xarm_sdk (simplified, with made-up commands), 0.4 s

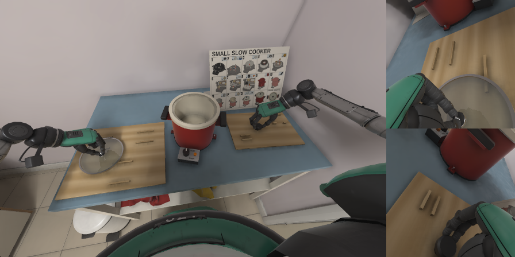R 445 -395 36, 0 1 -100, 18 98 1, 28, tips 15 24 124, 24 68 125, 6 67 125, -10 43 56, -22 42 51. L 408 320 41, -1 0 -100, -49 87 1, 0, tips 15 -38 124, 16 -54 125, 6 -44 69, -10 -40 61, -21 -39 55. Base. Head -9 48. Camera 102 -12 515, 61 -10 -79, -16 -99 1
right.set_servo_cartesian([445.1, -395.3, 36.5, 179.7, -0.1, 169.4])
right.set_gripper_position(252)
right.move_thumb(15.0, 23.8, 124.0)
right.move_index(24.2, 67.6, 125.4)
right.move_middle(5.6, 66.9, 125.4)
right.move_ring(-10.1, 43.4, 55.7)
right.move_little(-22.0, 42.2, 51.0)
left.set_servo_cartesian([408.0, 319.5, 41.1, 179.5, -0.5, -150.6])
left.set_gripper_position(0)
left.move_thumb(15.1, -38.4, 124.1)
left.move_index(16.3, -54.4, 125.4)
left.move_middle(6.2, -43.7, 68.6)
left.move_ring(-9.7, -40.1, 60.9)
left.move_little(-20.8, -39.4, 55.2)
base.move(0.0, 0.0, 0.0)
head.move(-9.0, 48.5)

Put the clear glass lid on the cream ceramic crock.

right.set_servo_cartesian([445.1, -395.4, 36.5, 179.7, -0.1, 169.4])
right.set_gripper_position(124)
right.move_thumb(16.9, 40.0, 120.4)
right.move_index(23.1, 59.6, 123.4)
right.move_middle(6.2, 58.8, 122.1)
right.move_ring(-10.2, 43.7, 55.4)
right.move_little(-21.3, 41.3, 50.7)
left.set_servo_cartesian([408.1, 319.4, 55.1, 179.5, -0.4, -150.7])
left.move_thumb(16.0, -47.5, 121.2)
left.move_index(18.3, -43.3, 121.4)
left.move_middle(6.3, -43.7, 64.6)
left.move_ring(-9.7, -41.0, 57.0)
left.move_little(-21.2, -40.4, 52.6)
